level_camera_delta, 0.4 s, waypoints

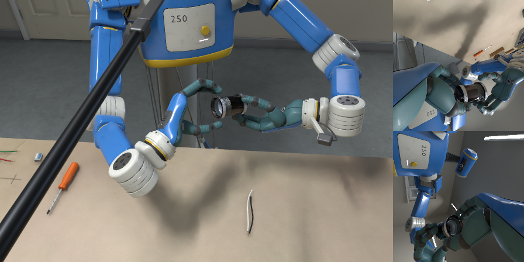R 38 475 553, 89 21 40, -10 -76 64, 57, tips 15 10 124, 21 82 126, 4 81 125. L 95 490 576, -88 -46 10, 41 -86 -32, 38, tips 15 -19 124, 20 -71 125, 5 -73 126. Base. Camera 742, 0 70 71, 100 0 0

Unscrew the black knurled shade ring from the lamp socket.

R499499501603524546501t500501500i500502500m500501500 L500497500455490479485t501471492i500517496m501512496 B500500500
